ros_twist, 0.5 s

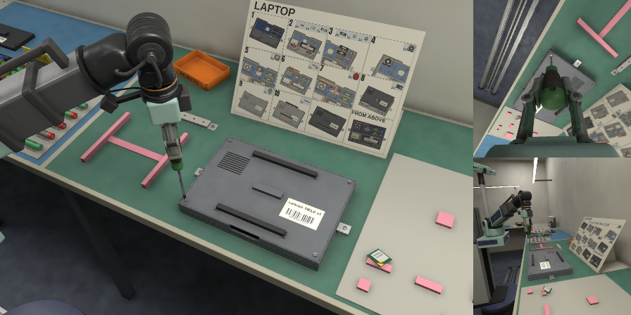R 398 -432 208, 0 0 -100, 80 59 0, 31. Base. Camera -59 -847 820, 58 35 -74, 46 -88 -6

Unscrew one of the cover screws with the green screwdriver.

twist: {linear: {x: -0.006, y: -0.006, z: -0.001}, angular: {x: 0.00, y: 0.00, z: -2.24}}
gripper: {position: 0.022}
cmd_vel: {linear: {x: 0.000, y: 0.000}, angular: {z: 0.000}}
